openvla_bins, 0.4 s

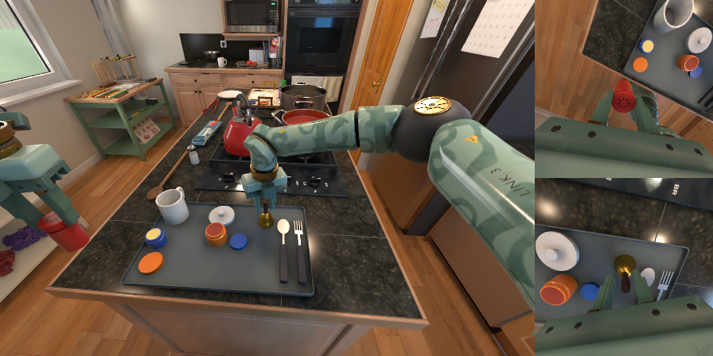R -7 86 580, 1 77 64, 95 -20 24, 32. L -348 65 323, 0 78 63, 98 -11 14, 37. Base. Head -10 39. Camera 503, 0 -78 -63

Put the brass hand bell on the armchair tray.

129 128 128 128 128 128 0 128 128 128 128 128 128 0 128 128 128 128 128
